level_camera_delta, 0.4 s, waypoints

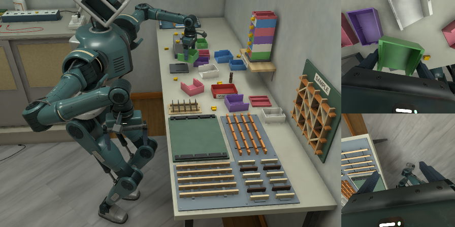R -154 714 812, 1 100 0, -99 1 -15, 110. L 105 853 1775, 0 100 -1, -44 0 -90, 91. Base. Camera 960, -1 59 81, 100 1 0

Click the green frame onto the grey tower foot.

R500500500 L500500500500500500495 B506465513
